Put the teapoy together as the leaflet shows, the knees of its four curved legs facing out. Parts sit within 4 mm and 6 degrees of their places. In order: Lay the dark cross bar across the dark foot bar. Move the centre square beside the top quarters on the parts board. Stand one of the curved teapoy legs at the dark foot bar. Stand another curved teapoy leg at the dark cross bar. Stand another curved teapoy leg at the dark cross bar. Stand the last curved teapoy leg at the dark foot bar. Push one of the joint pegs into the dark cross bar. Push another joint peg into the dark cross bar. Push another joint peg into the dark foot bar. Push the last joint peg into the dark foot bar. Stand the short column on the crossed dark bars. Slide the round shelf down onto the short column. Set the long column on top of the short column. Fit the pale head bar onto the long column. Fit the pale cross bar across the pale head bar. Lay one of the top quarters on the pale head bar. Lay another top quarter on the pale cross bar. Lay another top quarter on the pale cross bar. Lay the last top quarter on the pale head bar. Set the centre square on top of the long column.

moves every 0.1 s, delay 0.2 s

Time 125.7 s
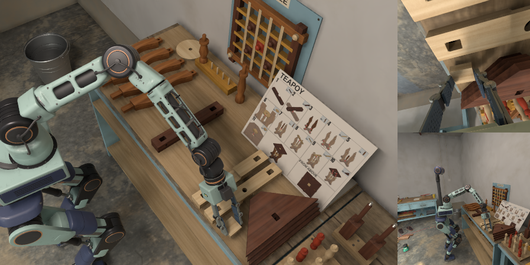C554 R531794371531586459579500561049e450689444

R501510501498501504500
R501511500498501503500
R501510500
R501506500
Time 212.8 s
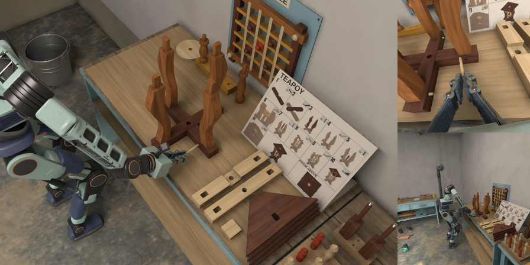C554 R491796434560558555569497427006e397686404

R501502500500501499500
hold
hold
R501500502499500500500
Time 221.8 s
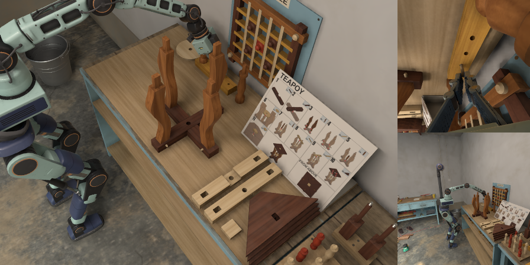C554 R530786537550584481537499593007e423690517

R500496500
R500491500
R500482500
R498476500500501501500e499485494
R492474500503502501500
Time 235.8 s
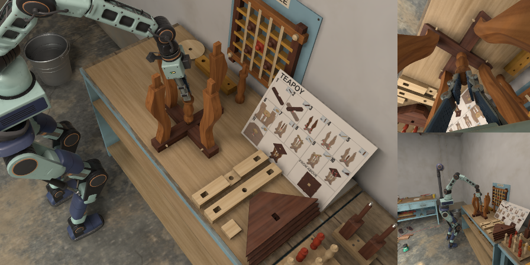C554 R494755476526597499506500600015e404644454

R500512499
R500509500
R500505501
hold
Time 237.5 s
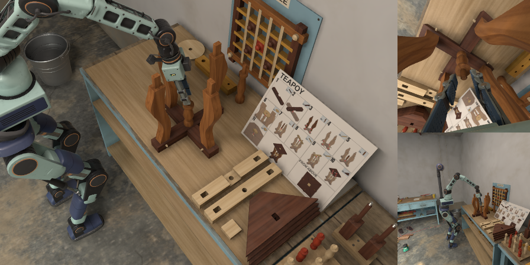C554 R494755476525597498506500600034e404644455

R503463514500498501540
R505477528499498502540
R509495543499497503540
R510510553499496503540
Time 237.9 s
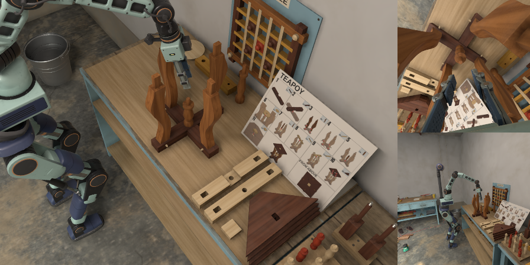C554 R494737477526597498506500600041e397638456

R509519557499496503540
R507524557500496503540
R506529554500497502537e526526524
R504533553501498502500
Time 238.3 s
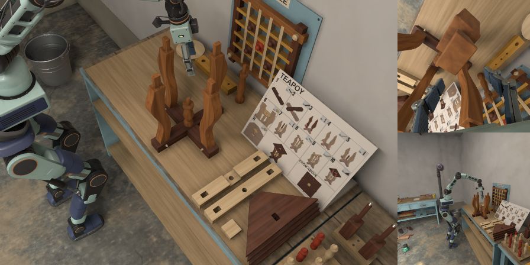C554 R498737500521598498500502600102e407645466

R502535553
R500536551501499500500
R499535550
R500535550501500499500
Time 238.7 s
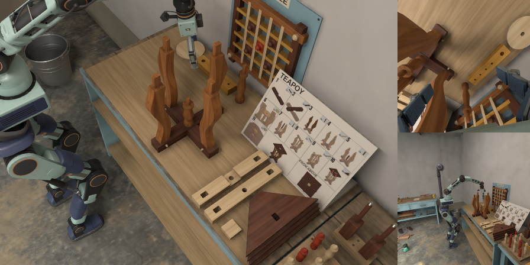C554 R500751523517599500497501600138e418657478

R499535553501500498500
R498533553500499497500
R497532553500498496500
R496532553500497496500e501533536
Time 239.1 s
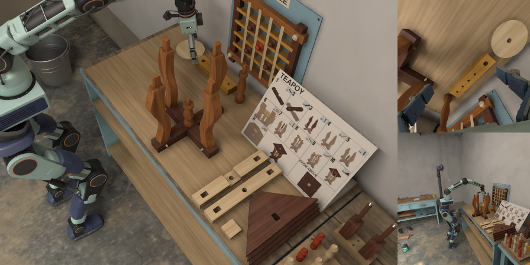C554 R500767546517598501496500600138e424669493

R495533553501497496500
R494532551501497496500
R493530546501496495500
R493526539501496496500
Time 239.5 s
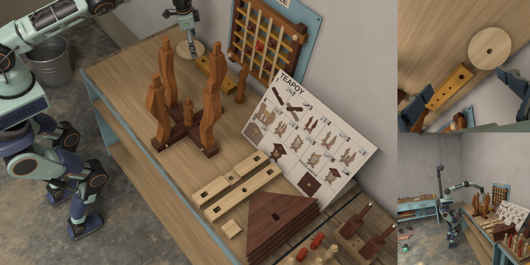C554 R499781569522598501493501600138e425685510

R496518527501497497500
R498511516501498498500
R499504507
hold
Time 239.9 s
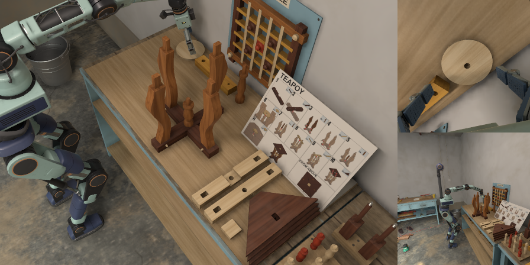C554 R496792586526596503488501599138e421699523

hold
hold
hold
R501504500
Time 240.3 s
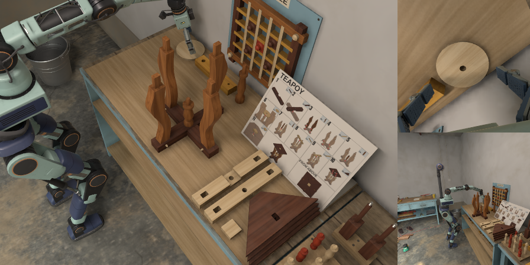C554 R496793588527596503487500599138e420700524

R501510501
R501516501500499499500
R501519501
R501518501
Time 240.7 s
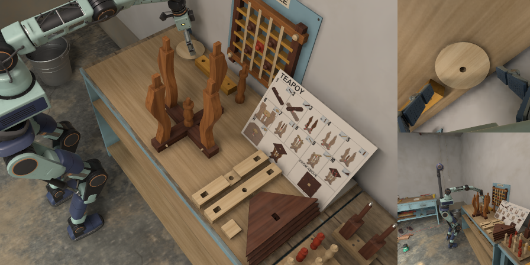C554 R496796588527596504487500599138e420702524

R500515501
R500510500
R500507500
R500504500
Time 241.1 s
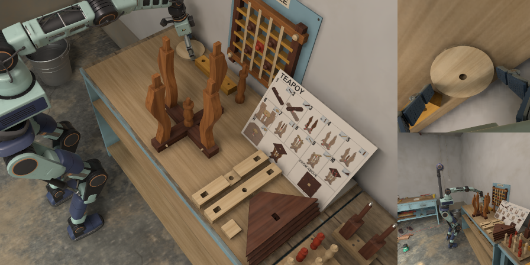C554 R497803589528596504486500599138e420707526

hold
R500500500
R500500500500500500460
R500500500500500500460
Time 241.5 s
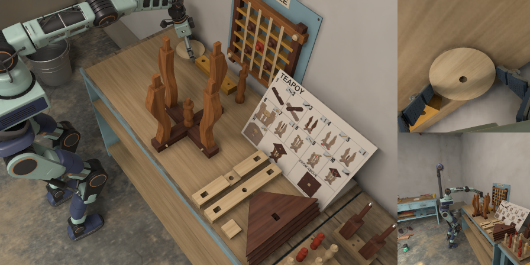C554 R497804589528596504486500599138e420709526

R500500500500500500460
R500500500500500500490
R500500500500500500490
R500500500500500500490
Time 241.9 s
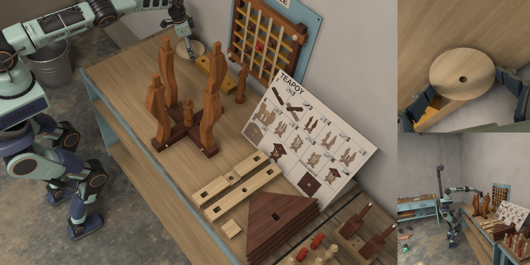C554 R497804589528596504486500599130e420709526

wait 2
R500496500
R500490500
R501479500
R500472498
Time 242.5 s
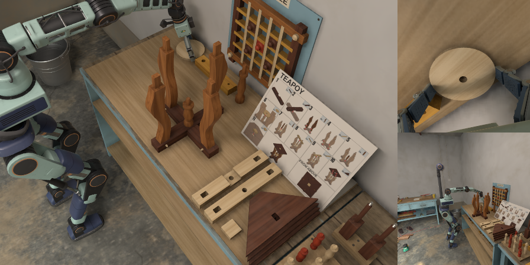C554 R497803589528596504486500599130e420708526

R501465491501501501500
R502460482e508461479
R504455470500502502500e508457472
R504453462499503502500e505455468
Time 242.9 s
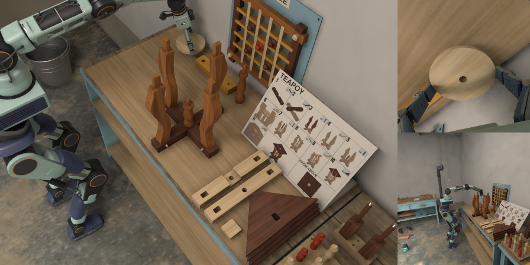C554 R497791586528596504487499599130e421698523

R505451458499503502500
R505452456499502502500
R505451456499501502500
R505450456498501502500
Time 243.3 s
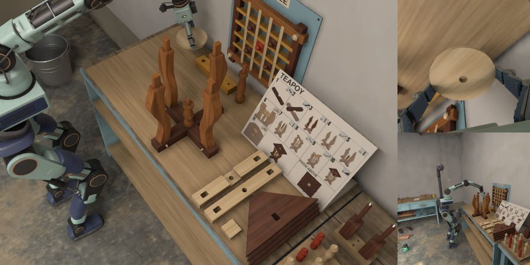C554 R499770569527596503490500600130e422678509

R505450457
R505450457498501501500
R504449457
R504450458499502501500e489478474
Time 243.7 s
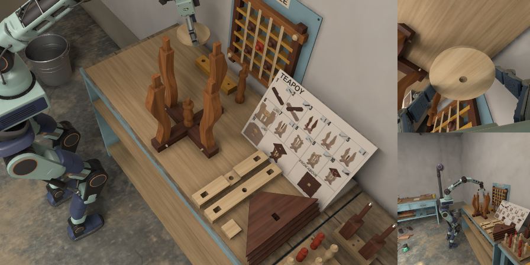C554 R500749550525597501491501600130e419662496

R503451457e488480475
R502452456499502500500e486480477
R499452455499503500500
R498455452500505500500
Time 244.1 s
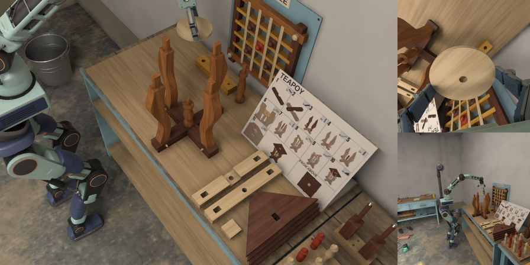C554 R501727531525597499494503600130e413650484

R497462449501505500500
R497468444501505500500
R496478439501506499500
R495489437501506499500
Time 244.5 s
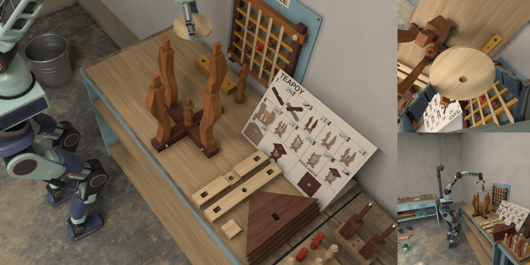C554 R500709509526597498500502600130e404641474

R496501441501505499500
R497512448501504499500e488494478
R499528464500503499500e494499482
R499541480
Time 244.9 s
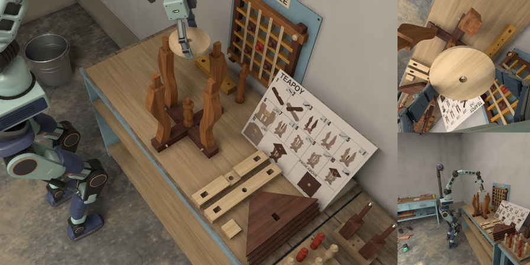C554 R498706484527596498508500600130e395635464

R500551493
R500556499
R500557500
R499557501
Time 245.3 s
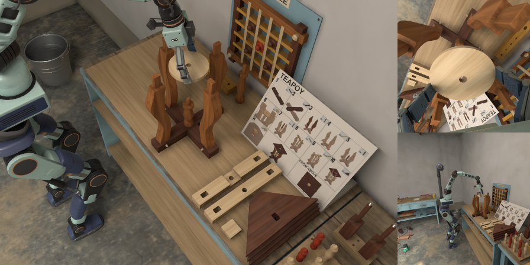C554 R497722476527596497510500600130e395636458

R499551500e516514496
R499543500
R499531500
R500519501
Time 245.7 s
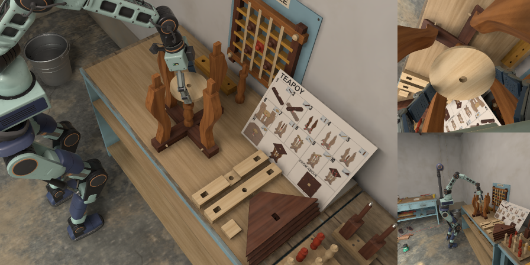C554 R497748476527596497510500600130e402642457

R500507500
hold
R500499500
hold
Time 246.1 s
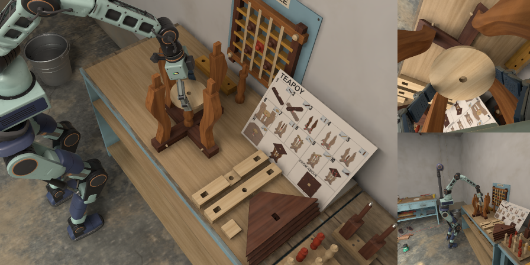C554 R497756476528596497510500600130e405645457

R500500500
R499503500
R499506499499500500500
R499508499
R499509500
R500511499
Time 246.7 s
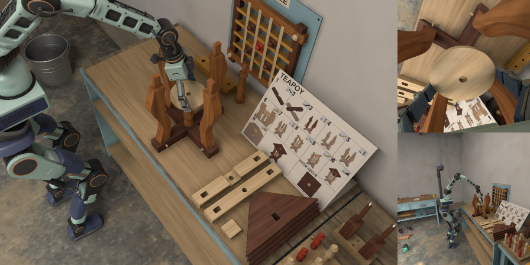C554 R497757475528596497510500600130e406645457

R500513499
R500515500
R500515501
R500513500
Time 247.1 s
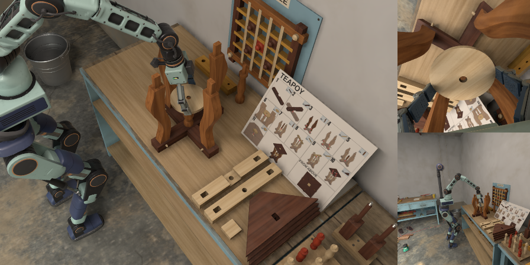C554 R497762475528596497510501600130e408647457

R499509500
R500504500
R500503500
R500503500500500500500
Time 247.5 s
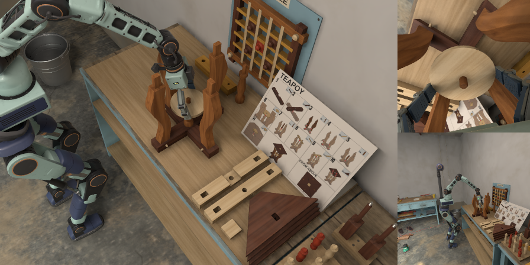C554 R497767475528596497510501600130e410649458

hold
R500503500500500500510
R500501500
R501499500
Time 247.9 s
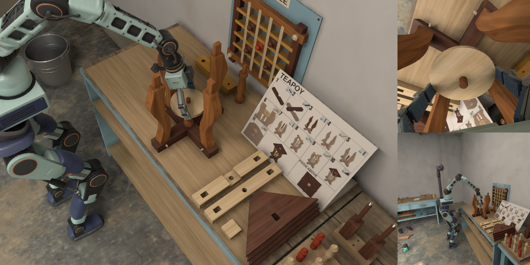C554 R497767475528596496510501600130e410649458

R500497500
hold
hold
hold
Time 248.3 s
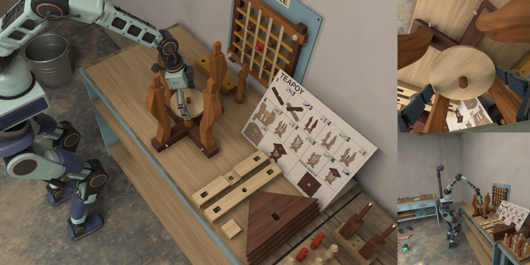C554 R497767475528596496510501600138e410649458

R500493500
R500484500
R500470500e489489496
R500459500e484486495
R500452500
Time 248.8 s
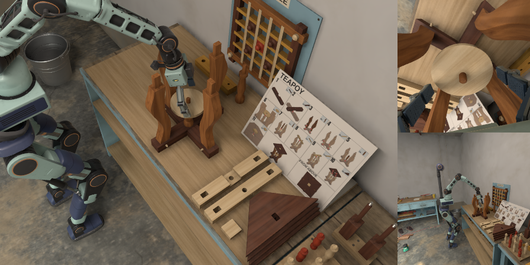C554 R497762475528596497510501600138e408647458

R500449501
R501449500
R501448500
R500449500
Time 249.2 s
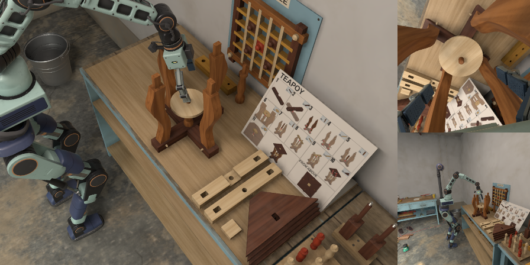C554 R497741475528596496510501600138e400641457

R500450501
R500452500e491494500
R500456500
R500468499
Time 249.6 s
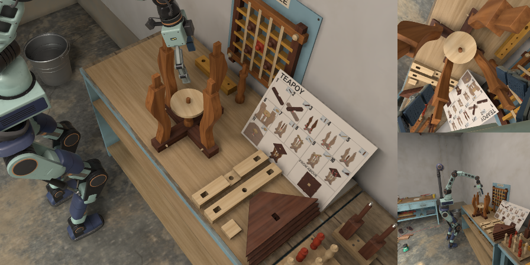C554 R497719476528596496510501600138e394635459

R501480501
R501491500
hold
R500500500
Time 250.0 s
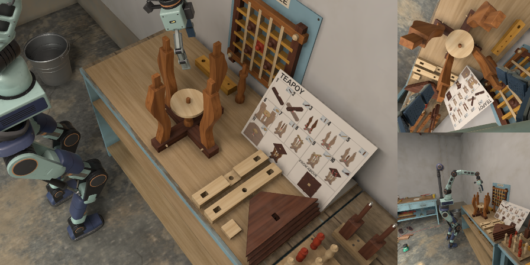C554 R497706476528596496510501600138e392634460

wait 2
B500498500
B500495500
B499492500
B499489500
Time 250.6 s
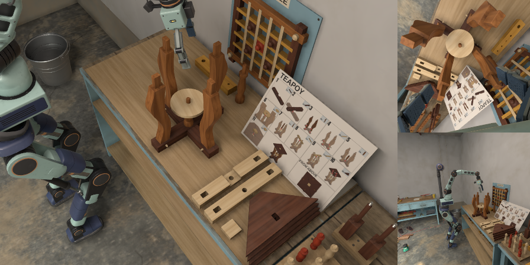C554 R497706475528596496510501600138e392634460

B498486500
B498482500
B498479500
B498477500
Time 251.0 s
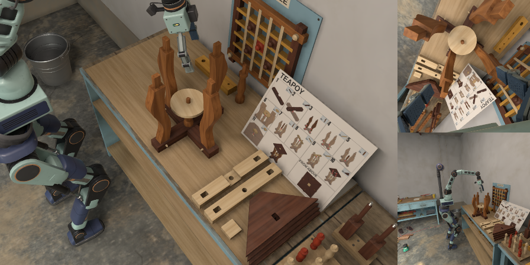C554 R499706472528596496510501600138e394634456

B498475500
B497472500
B497470500
B497468500
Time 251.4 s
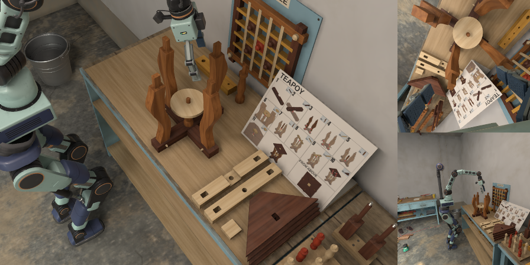C554 R505706462528596496510501600138e400634447

B497466501
B496465501
B496464500
B496462500
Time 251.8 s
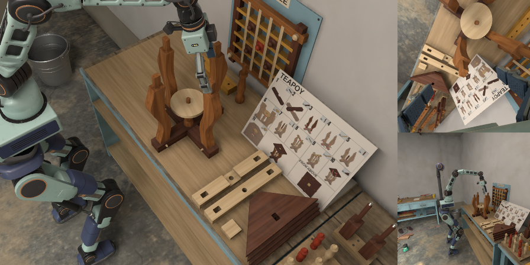C554 R512706451528596496510501600138e407634435

B497461500
B497461500
B496461500
B496462500
